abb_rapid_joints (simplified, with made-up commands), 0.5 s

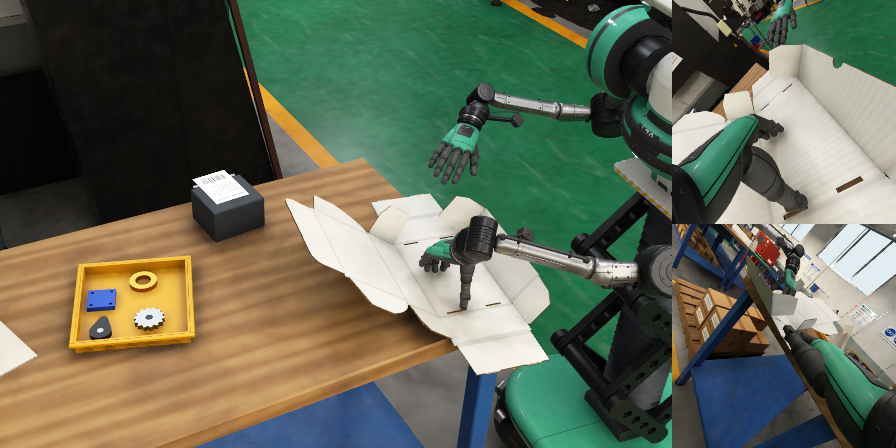R joints -23 23 33 120 86 -71 -69, 356 -320 849, 33 22 -92, 59 71 38, 27, tips 56 103 74, 26 141 100, 4 150 106, -18 145 97, -39 123 86. L joints 54 16 -39 69 73 -84 -64, 543 39 865, 1 -3 -100, 6 100 -3, 96, tips 15 12 122, 21 -105 124, 4 -106 125, -13 -107 121, -28 -103 103. Torso joints 266. Base. Camera 1253 1246 1973, -29 -76 -57, -94 34 2
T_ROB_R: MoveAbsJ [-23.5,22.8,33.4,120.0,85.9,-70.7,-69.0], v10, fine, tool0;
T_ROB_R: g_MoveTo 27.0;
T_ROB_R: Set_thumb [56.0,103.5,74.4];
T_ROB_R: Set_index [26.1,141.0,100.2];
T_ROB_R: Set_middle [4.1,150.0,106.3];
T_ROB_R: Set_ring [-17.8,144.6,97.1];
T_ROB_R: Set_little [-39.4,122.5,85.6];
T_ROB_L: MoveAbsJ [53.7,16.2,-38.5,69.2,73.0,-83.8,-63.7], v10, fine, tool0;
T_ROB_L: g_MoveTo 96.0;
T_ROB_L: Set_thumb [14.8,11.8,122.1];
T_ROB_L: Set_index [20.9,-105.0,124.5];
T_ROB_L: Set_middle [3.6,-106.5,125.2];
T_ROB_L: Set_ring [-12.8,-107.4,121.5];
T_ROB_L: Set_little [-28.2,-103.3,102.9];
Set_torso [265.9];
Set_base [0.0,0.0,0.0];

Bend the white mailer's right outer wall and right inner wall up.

T_ROB_R: MoveAbsJ [-27.2,13.4,26.2,110.5,90.4,-52.7,-84.4], v200, fine, tool0;
T_ROB_R: Set_index [26.3,142.6,97.6];
T_ROB_R: Set_middle [4.1,153.1,102.2];
T_ROB_R: Set_ring [-17.8,144.7,97.0];
T_ROB_L: MoveAbsJ [53.8,15.5,-39.7,67.1,72.1,-83.7,-64.4], v20, fine, tool0;
T_ROB_L: g_MoveTo 87.8;
T_ROB_L: Set_thumb [14.9,7.0,123.1];
T_ROB_L: Set_index [21.2,-106.0,123.8];
T_ROB_L: Set_middle [5.5,-103.5,127.2];
T_ROB_L: Set_ring [-12.8,-107.3,121.5];
T_ROB_L: Set_little [-28.4,-104.4,102.6];
